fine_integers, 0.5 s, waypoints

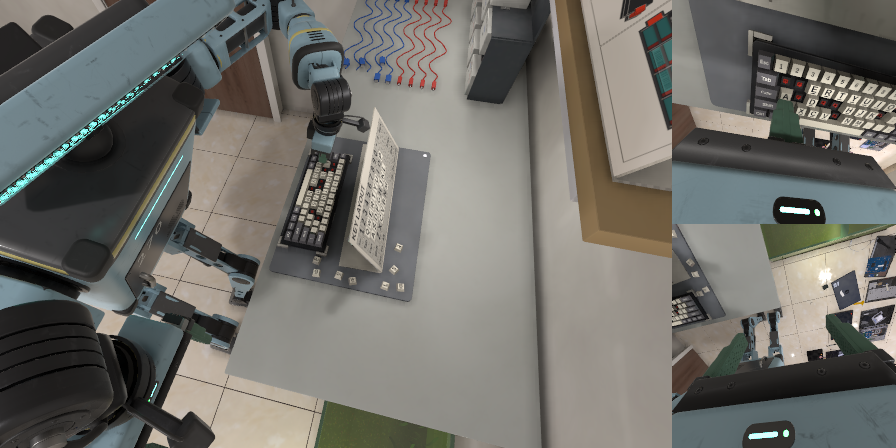R 344 -262 335, 0 0 -100, 0 -100 0, 110. L 350 323 54, -13 0 -99, 1 -100 0, 0. Base. Camera 530 -233 770, -12 46 -88, 97 24 -1
34362,-26177,33486,31412,-6,40,11000,34972,32281,5416,31346,164,-2004,0,0,0,0

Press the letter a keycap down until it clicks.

34366,-26175,33484,31412,-6,39,11000,35058,32336,3835,31346,163,-2017,46,-5,-3,0
